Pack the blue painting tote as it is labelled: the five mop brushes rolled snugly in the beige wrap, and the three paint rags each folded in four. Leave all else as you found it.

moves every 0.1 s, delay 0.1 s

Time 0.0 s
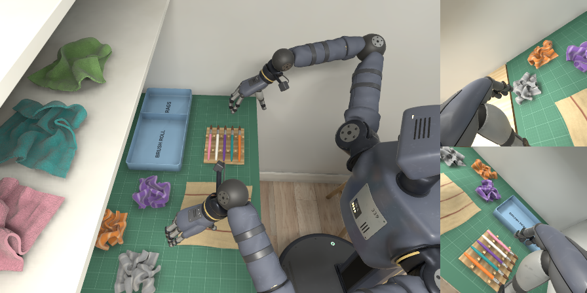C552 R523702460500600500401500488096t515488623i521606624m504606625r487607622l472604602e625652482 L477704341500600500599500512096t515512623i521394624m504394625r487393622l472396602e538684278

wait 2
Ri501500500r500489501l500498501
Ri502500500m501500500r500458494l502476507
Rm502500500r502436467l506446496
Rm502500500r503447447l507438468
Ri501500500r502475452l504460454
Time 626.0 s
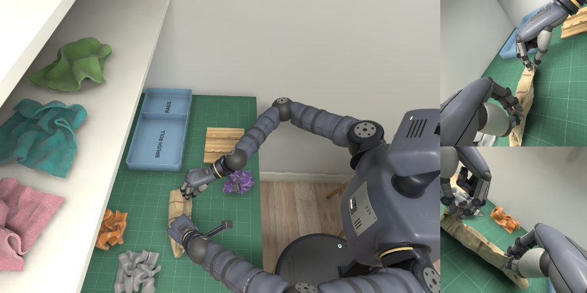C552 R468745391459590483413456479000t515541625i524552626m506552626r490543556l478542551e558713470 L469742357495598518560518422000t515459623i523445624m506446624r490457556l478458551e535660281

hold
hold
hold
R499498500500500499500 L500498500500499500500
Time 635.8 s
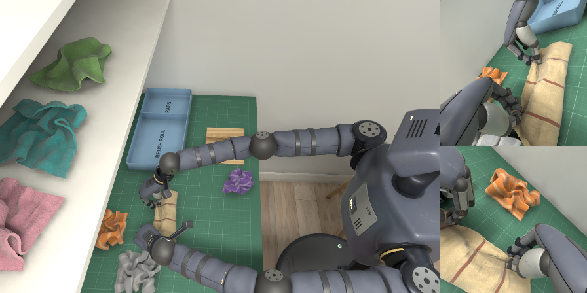C552 R438757390514599495402514488000t515541625i524552626m506552626r490543556l478542551e532700414 L441756355496599513572512432000t515459623i523445624m506446624r490457556l478458551e526689297

R506506500500502500500 L506507500
R504504500 L504504500
hold
L500500500
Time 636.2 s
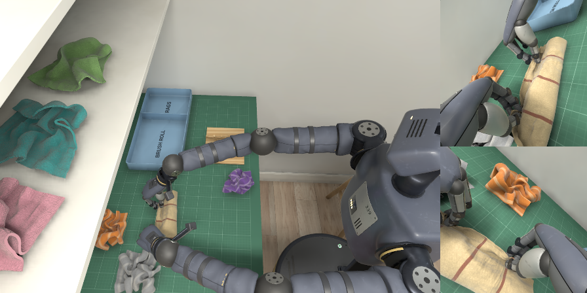C552 R440759390514599494401514491000t515541625i524552626m506552626r490543556l478542551e533702420 L443758355496599513572512432000t515459623i523445624m506446624r490457556l478458551e527688295

R500501500
hold
hold
R503501500 L502500500
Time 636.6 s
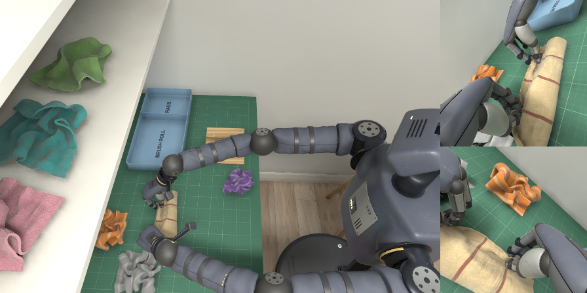C552 R440759390515599494401514491000t515541625i524552626m506552626r490543556l478542551e533702420 L443759355496599513572512432000t515459623i523445624m506446624r490457556l478458551e527689295

R506501500 L504500500
R507501500 L505500499
R507501500 L505501500
R508502500 L504501500
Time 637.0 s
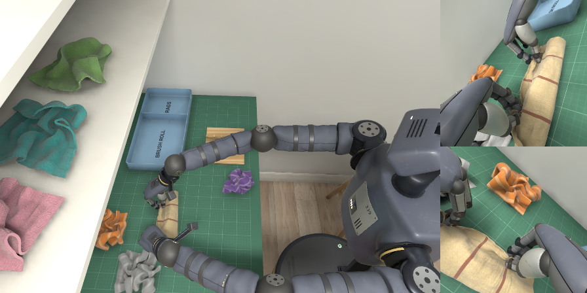C552 R442759390514599494401514491000t515541625i524552626m506552626r490543556l478542551e533703424 L444759355496599513572512432000t515459623i523445624m506446624r490457556l478458551e527687294

R508502500 L504501499
R505502500
hold
hold
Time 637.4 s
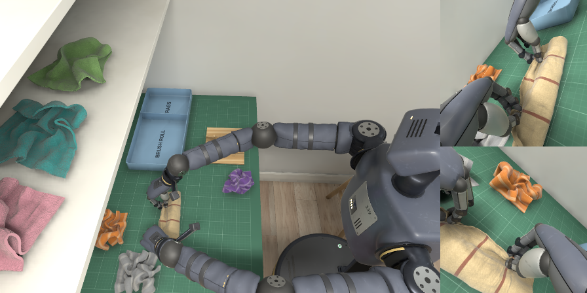C552 R444759390514599494401514491000t515542625i524552626m506552626r490543556l478542551e534704429 L445759355496599513572512432000t515458622i523445624m506446624r490457556l478458551e527686293

R499502501 L500500501
R498502501t501509497i499494498m500495497r500499502l500499501 L499500502t501496499
R497501500t500500499i499502500m500503499r500498506l501498506 L498500502t500498500i500501500m500501500r500501502l500501501
R496501500t500498499i499502499r500497507l501498505 L498500502t500505501i501497501m500496501r500501503l501502505
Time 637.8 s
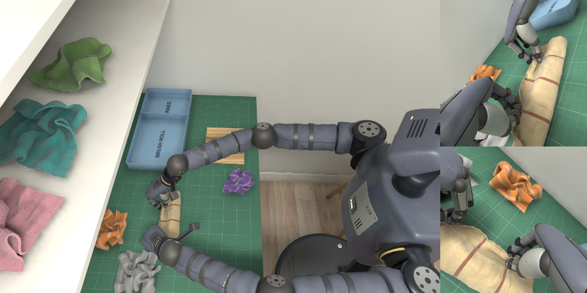C552 R443759390515599494401514491000t515541625i525552626m506552626r490542557l478541551e534704428 L445759355496599513572512431000t515459623i523445624m506446624r490457556l478458551e527686293

R496500500t500490499i499510499m500510499r500499507l500499504 L498500502t500509502i501494501m500493501r500502508l501503506
R496500500t500495499i500505499m501504500l500500502 L498500502r500501505l501501507
R496500500t499487499i500510500m500509500r500501503l500500502 L498499502t500511501i500494500m500493500
R497500500i500504500m500503500r500500502 L498499501t500510501m500497500r500500502
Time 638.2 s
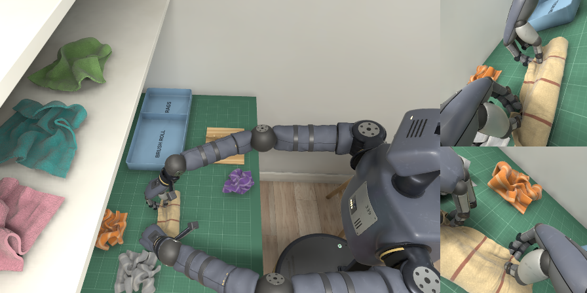C552 R442759390515599494401514491009t516536624i524559625m506559625r490540564l478539557e533703425 L444759356496599513572512432010t515464624i524439625m506439625r490459563l479461558e527687295

R497499500t499487500i500506500m500507500l500500502 L498500501t500513500i500495500m500495500r500500502
R497499501t499489500i500504500 L498500501r500500502l500500501
R499496500500500501500t500489500i500505500m500506500 L499496500t500510500i500497500m500496500r500500502
R500492499t499489500i500506500m500506500 L499492499t500509501i500497500
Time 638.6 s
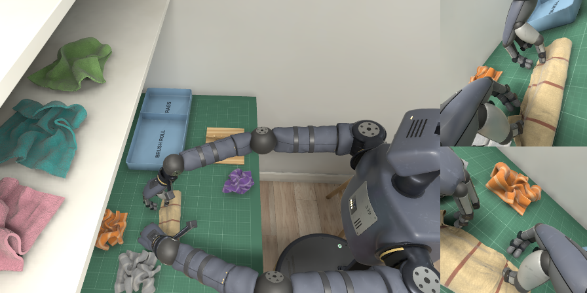C552 R440759390515599494401514491027t515524623i524566625m506566625r490540566l478539559e533703422 L443758357496599513572512432024t515474624i524434625m506434625r490459565l479461559e527688296

R501490499500500502500t500491500 L499490499i500498500
R501489498t500495501i500506500m500506500 L499489499i500498500m500498500
R500490499500500502500t500502501m500504500e501493508 L499490500t500497500
R500490498500500502500t500502501i500505500m500505500 L499490500t500495500i500499500
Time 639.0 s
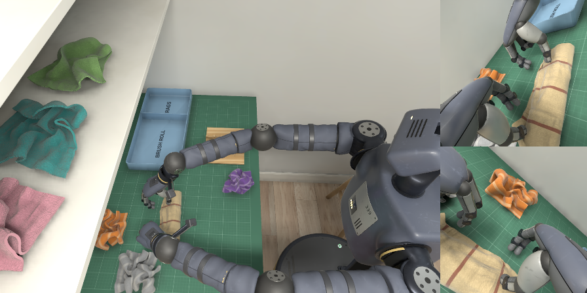C552 R440755390512599494401512491043t515514623i524572625m506573625r490540566l478539559e533702425 L443754357496599513572512431034t515482625i524432625m506432625r490459566l478461560e527686296

R501490498500500502500 L499490499t500495500
R502490498t500498500i500505500m500505500 L499489499t500497500
R505491496500501502500 L501490496500499500500
R510493493500501503500t500497500i500504500m500504500 L503491493501498500500
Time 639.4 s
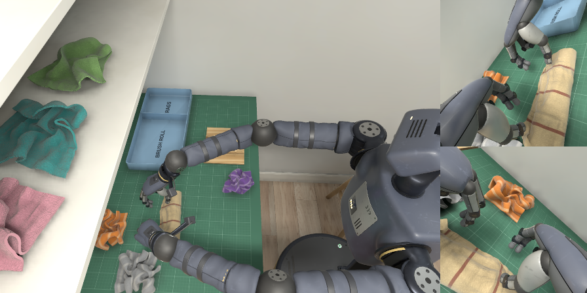C552 R441751389509599494401509491047t515516624i524577625m506578625r490540566l478539559e533699427 L442750356496599513572512432030t515476625i524431625m506431625r490459566l478461560e527683295

R513494493500501504500t500496500i500504500m500504500 L504490491501497499500
R513493492501502503500t500496500i500504500 L505490491501497499500
R512493492501502503500t500495500i500505500m500504500 L505490491501497499500
R512493491500501503500i500503500 L505492491501497499500
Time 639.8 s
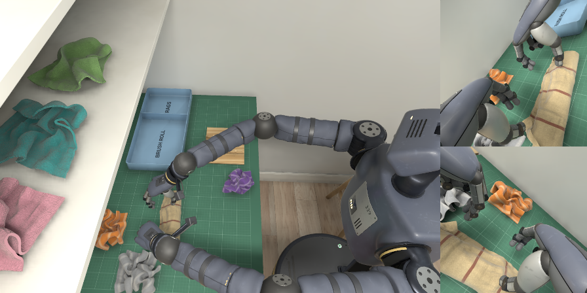C552 R446748386504600495400504494055t515512624i524582625m506582625r490540566l478539559e535698435 L444746353496599514575512435030t515476625i524431625m506431625r490459566l478461560e528678291

R512494492500501503500t500495500i500505500m500505500 L504491490
R512494492501501503500i500503500m500503500 L504491491500498500500
R512493492501501503500t500495500i500505500m500506500 L504490491500497499500
R512493492501501503500m500504500 L505491492501497499500
